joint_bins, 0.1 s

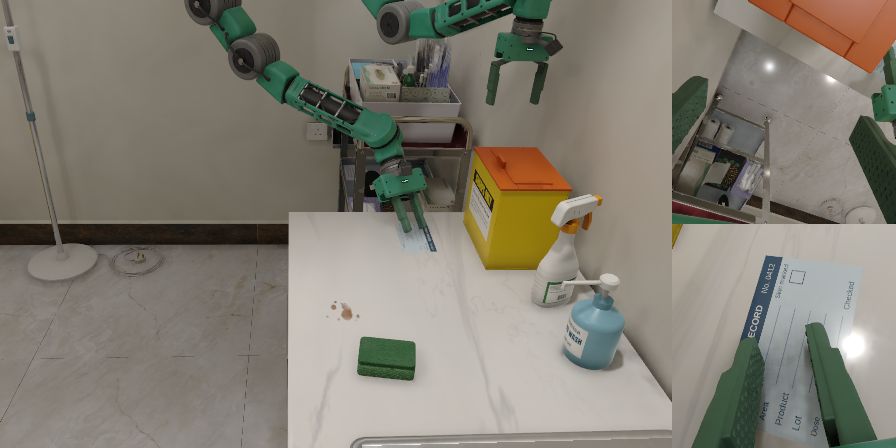R joints -59 4 27 45 131 49 40, 407 251 922, 64 30 -71, 42 -91 0, 30. L joints 40 -49 91 76 117 157 -92, 297 461 1201, 7 -4 -100, 24 -97 5, 104. Torso joints 518. Base. Camera 1606 -36 1647, -86 7 -51, 6 100 4

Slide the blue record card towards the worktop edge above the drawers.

128 129 126 127 127 126 130 74 128 128 128 128 128 128 128 255 128 128 128 128
